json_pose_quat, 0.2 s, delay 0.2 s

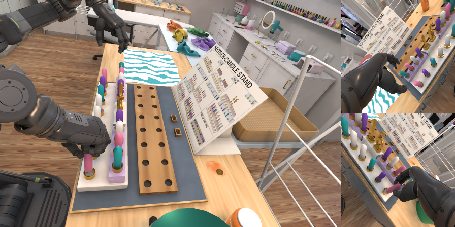R 422 -213 133, 0 1 -100, 91 42 0, 12, tips 15 34 124, 24 61 125, 6 62 125, -10 42 56, -22 41 51. L 447 218 217, 0 0 -100, -91 42 0, 70, tips 15 -4 124, 24 -89 125, 6 -89 125, -10 -40 66, -21 -39 59. Base. Camera 492 -510 508, 26 74 -62, 96 -17 20
{"right": {"position": [0.422, -0.213, 0.133], "rotation": [0.003, -0.540, -0.842, -0.002], "gripper": 0.012, "thumb": [0.015, 0.034, 0.124], "index": [0.024, 0.061, 0.125], "middle": [0.006, 0.062, 0.125], "ring": [-0.010, 0.042, 0.056], "little": [-0.022, 0.041, 0.051]}, "left": {"position": [0.447, 0.218, 0.217], "rotation": [0.001, -0.539, 0.842, 0.000], "gripper": 0.070, "thumb": [0.015, -0.004, 0.124], "index": [0.024, -0.089, 0.125], "middle": [0.006, -0.089, 0.125], "ring": [-0.010, -0.040, 0.066], "little": [-0.021, -0.039, 0.059]}, "base": [0.000, 0.000, 0.000]}

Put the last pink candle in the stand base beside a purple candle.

{"right": {"position": [0.422, -0.212, 0.131], "rotation": [0.001, -0.538, -0.843, -0.004], "gripper": 0.000, "thumb": [0.015, 0.045, 0.120], "index": [0.023, 0.056, 0.123], "middle": [0.006, 0.056, 0.122], "ring": [-0.011, 0.042, 0.056], "little": [-0.021, 0.041, 0.052]}, "left": {"position": [0.447, 0.217, 0.217], "index": [0.024, -0.090, 0.125]}}
